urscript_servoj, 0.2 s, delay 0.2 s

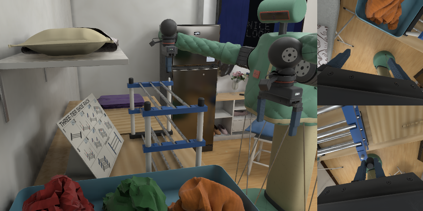R joints 105 46 -86 119 -74 98 -103, 631 -141 367, 0 0 -100, -5 -100 0, 23. L joints 14 110 -12 123 108 -82 34, 529 562 305, 0 0 -100, 13 -99 0, 110. Torso joints 622. Base. Camera 1061 1151 590, -27 -92 -30, -96 28 -1
servoj([1.8350, 0.8080, -1.4951, 2.0794, -1.2853, 1.7116, -1.7890]) # right
rq_move(202) # right
servoj([0.2424, 1.9257, -0.2027, 2.1403, 1.8879, -1.4273, 0.5938]) # left
rq_move(0) # left
set_torso([0.622])
set_base([0.000, 0.000, 0.0000])

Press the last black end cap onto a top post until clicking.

servoj([1.8176, 0.7626, -1.4989, 2.0720, -1.3092, 1.6910, -1.7557]) # right
rq_move(255) # right
servoj([0.2420, 1.9260, -0.2018, 2.1409, 1.8882, -1.4275, 0.5946]) # left
